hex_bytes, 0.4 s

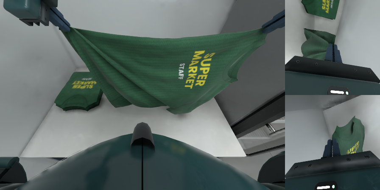R 379 112 359, 0 80 59, -1 59 -80, 4. L -234 110 364, 1 80 60, 0 -60 80, 3. Base. Head 0 50. Camera 1416, 0 77 64, 100 0 0

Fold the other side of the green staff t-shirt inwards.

8135A57BC9377FB7E2F0B814A3C7AE6AE822805FFF800800800800800
